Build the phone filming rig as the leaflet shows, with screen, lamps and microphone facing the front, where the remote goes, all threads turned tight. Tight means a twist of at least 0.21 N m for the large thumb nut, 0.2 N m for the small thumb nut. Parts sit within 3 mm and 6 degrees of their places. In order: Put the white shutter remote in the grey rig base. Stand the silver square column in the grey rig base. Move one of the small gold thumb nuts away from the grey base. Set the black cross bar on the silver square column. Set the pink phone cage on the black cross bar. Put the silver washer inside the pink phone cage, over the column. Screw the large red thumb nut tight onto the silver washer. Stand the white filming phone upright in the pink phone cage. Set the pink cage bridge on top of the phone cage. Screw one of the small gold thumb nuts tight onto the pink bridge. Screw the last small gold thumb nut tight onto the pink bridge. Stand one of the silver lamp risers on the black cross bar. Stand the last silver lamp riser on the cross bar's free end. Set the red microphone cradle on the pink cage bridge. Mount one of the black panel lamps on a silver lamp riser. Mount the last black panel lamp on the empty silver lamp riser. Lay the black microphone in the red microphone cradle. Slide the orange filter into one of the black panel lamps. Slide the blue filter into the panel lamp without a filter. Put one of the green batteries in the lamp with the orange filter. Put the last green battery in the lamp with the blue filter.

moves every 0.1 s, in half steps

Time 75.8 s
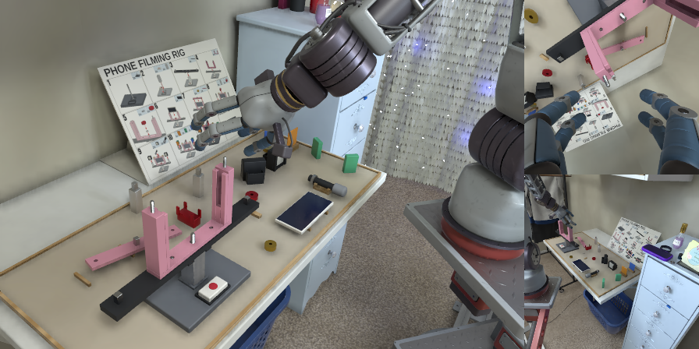C532 R485583413441571538422462450082t519448647i518547647m482547646r482454646e592479412

R494486526449552506500t500508500i500489490m500489490r500511489
R494488526450554504500t500508497i500490487m500490487r500510487
R494490526452556502500t500508493i500491490m500490490r500510491
R496490526454558502500t500508489i500491494m500490494r500510495
R494492526458560501500t500509487i500490497m500490498r500510498
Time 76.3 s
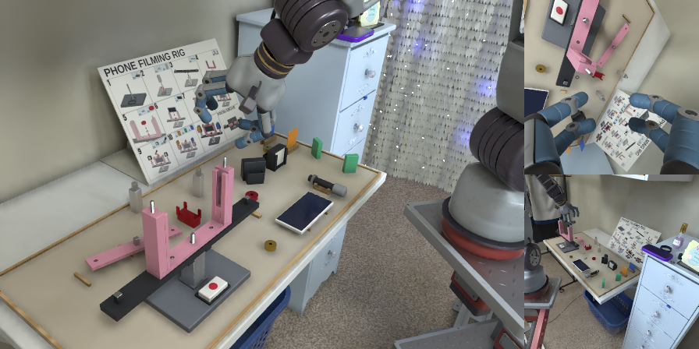C532 R484580419454584529414450510052t519462640i518529632m482529631r482472631e592479415

R496492526460560499500t500510491i500494499m500494499r500506499
R494494526460562499500t500509496i500495500m500495500r500504500
R494494526462562497500t500507499i500497500
R494500526464564495500t500505500
R494506526468566494500t500505500r500501500
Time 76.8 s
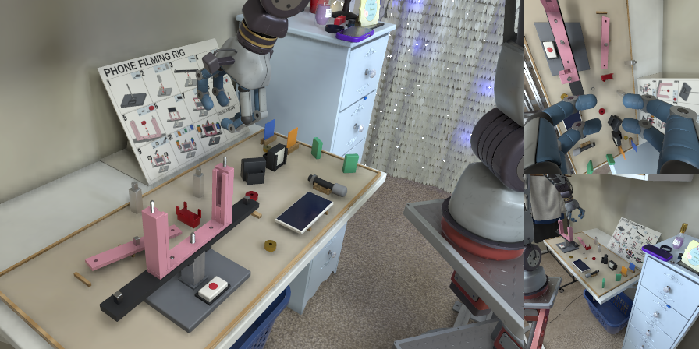C532 R483579426469593519435465568030t519475631i518522631m482521631r482478631e588480418

R494510528470566494500t500504499i500498499m500498499r500502499
R494518528473566492500t500505498i500495498m500495498r500505498
R494526526475566490500t500499500i500499500m500499500r500501500
R494532524477566488500t500500501i500501501m500502501r500499501
R494544524481562488500
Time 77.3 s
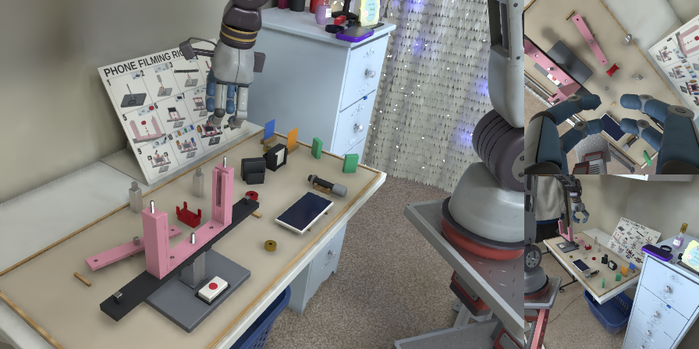C532 R482584432485598509484488598025t519479630i518519630m482519630r482481630e577484422

R496560522485556489500
R497580518489544491500i500501500r500499500
R497596514490534493500
R499610510492526493500
R499620508494522494500
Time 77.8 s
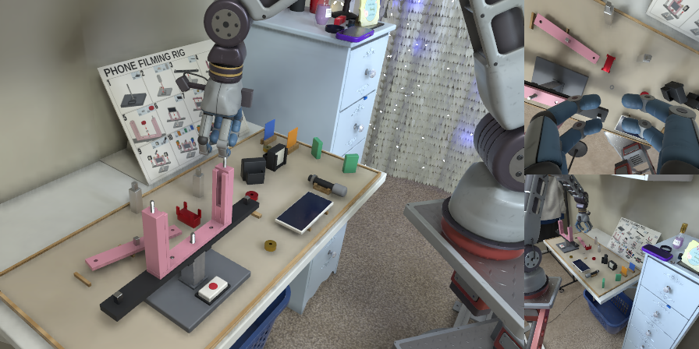C532 R481602436495600503518498598025t519479631i518521631m482521631r482479631e563491426

R500624506496518496500
R500622506498514498500
R500612504498512498500
R500598504498510498500
R500580502498508498500
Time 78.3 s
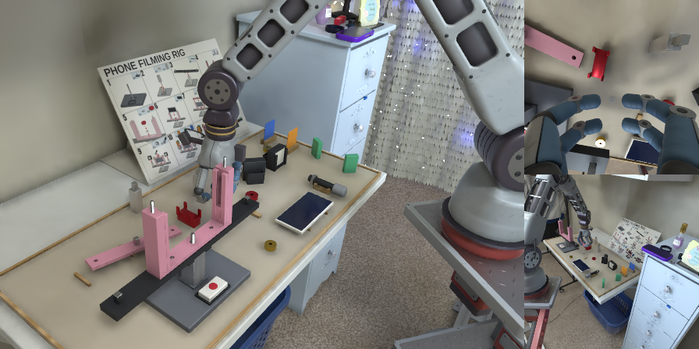C532 R481634437499600500533500594026t519479631i518521631m482521631r482479631e546503429

R500558502
R500536502500502500500
R500520500
R500510500
hold
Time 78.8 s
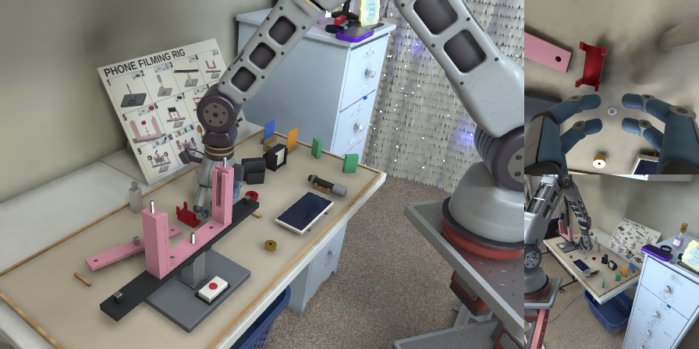C532 R481644438500600500535500594026t519479631i518521631m482521631r482479631e541508430

hold
hold
R500506500
R500514500
R500526500
R500532500
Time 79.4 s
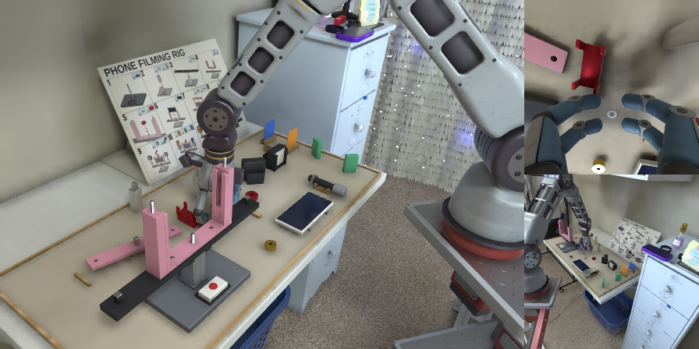C532 R481646438500600500535500594026t519479631i518521631m482521631r482479631e540510430

R500530500
R502520500
R500510500
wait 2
Rt500502500i500499500m500498500r500502500
Rt500505500i500495500m500495500r500505500
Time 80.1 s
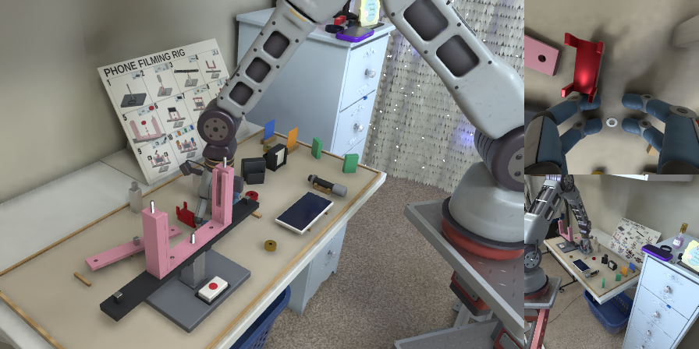C532 R481651438500600500535500594026t519479631i518521630m482521630r482479630e538512430

hold
Ri500495500m500495500r500505500
Rt500502500i500495500m500495500r500505500
Rt500502500m500495500r500505500
Rt500503500i500496500m500495500r500505500
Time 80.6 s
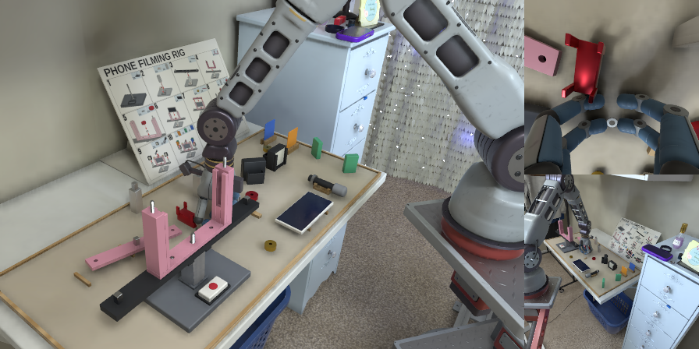C532 R481651438500600500535500594014t519485630i518514630m482514630r482487630e538512430

Rt500504500i500496500m500495500r500505500
Rt500504500i500496500m500500501r500500501
Rt500504500i500496500
Rt500504500i500496500r500500499
Rt500504500i500496500
